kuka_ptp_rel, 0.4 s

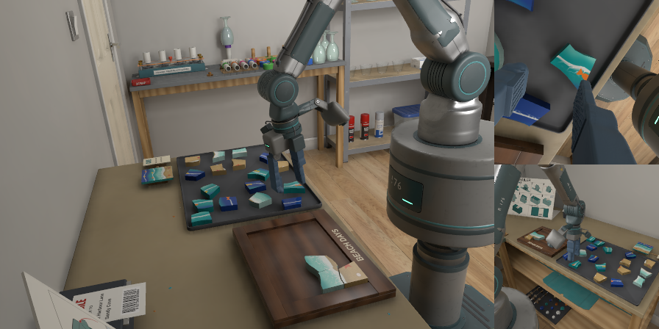R joints 0 32 114 -3 45 -96, 475 -9 48, -19 -4 -98, -97 -15 20, 53. Torso joints 90. Base. Camera 856 878 515, -25 -88 -40, -95 30 -8

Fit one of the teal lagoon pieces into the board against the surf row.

PTP_REL {A1 1.95, A2 -0.73, A3 1.20, A4 0.84, A5 -0.65, A6 0.33}
